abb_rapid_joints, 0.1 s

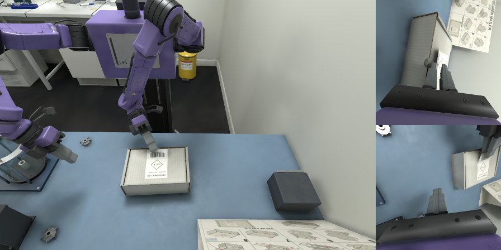R joints 114 42 57 88 -28 -73 48, 555 -149 152, -2 42 -91, -5 90 42, 0. L joints 129 -15 38 117 45 93 -152, 478 95 99, 76 47 -45, 50 3 87, 13. Torso joints 700. Base. Camera 876 211 655, -68 2 -73, 1 100 2
T_ROB_R: MoveAbsJ [114.3,41.8,57.3,88.5,-28.0,-73.0,47.5], vmax, fine, tool0;
T_ROB_R: g_MoveTo 0.0;
T_ROB_L: MoveAbsJ [129.3,-15.4,38.4,116.8,44.5,93.1,-152.2], vmax, fine, tool0;
T_ROB_L: g_MoveTo 12.7;
Set_torso [700.3];
Set_base [0.0,0.0,0.0];

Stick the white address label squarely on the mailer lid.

T_ROB_R: MoveAbsJ [114.3,41.7,57.3,88.4,-27.9,-73.1,47.5], vmax, fine, tool0;
T_ROB_L: MoveAbsJ [129.7,-15.2,38.8,117.2,44.7,93.3,-152.5], vmax, fine, tool0;
T_ROB_L: g_MoveTo 13.1;
